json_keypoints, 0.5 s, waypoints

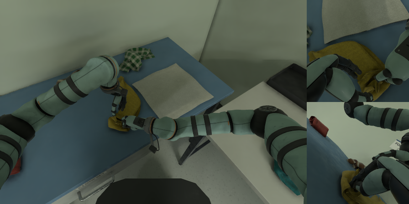R 391 123 823, 21 58 -79, 27 74 62, 0, tips 11 41 102, 18 36 103, 3 38 104. L 428 143 881, -52 20 -83, -78 29 56, 42, tips 13 -12 104, 18 -67 105, 3 -67 105. Base. Head 0 48. Camera 133 1 1364, 57 0 -82, 0 -100 0
{"right": {"points": [365.4, 53.2, 917.6, 387.9, 115.4, 817.0, 393.3, 130.2, 829.3], "thumb": [11.3, 40.8, 102.1], "index": [17.5, 36.4, 103.4], "middle": [3.3, 38.1, 104.1]}, "left": {"points": [490.4, 119.3, 980.2, 403.6, 151.9, 897.9, 451.9, 133.9, 863.2], "thumb": [12.7, -12.0, 104.4], "index": [17.7, -66.6, 105.4], "middle": [3.3, -66.7, 105.1]}, "base": [0.0, 0.0, 0.000], "head": [0.000, 0.839]}

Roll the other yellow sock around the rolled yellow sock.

{"right": {"points": [365.4, 53.3, 917.6, 387.9, 115.5, 816.9, 393.3, 130.3, 829.3], "thumb": [18.9, 71.5, 80.1], "index": [14.2, 15.0, 89.0], "middle": [5.2, 26.3, 96.9]}, "left": {"points": [405.8, 150.6, 993.5, 376.2, 161.4, 873.7, 434.0, 139.9, 873.3], "thumb": [12.9, -12.8, 104.0], "index": [17.6, -66.3, 105.4], "middle": [3.3, -66.0, 105.0]}, "base": [0.0, -0.1, 0.000]}
